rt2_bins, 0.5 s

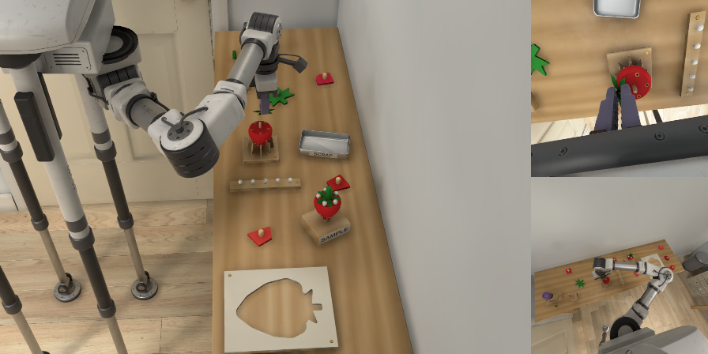R 575 45 126, 0 1 -100, 15 -99 -1, 6. Base. Camera 603 -1155 1133, -2 69 -72, 100 2 -1

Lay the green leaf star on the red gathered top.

0 123 116 123 128 129 122 255 128 128 128
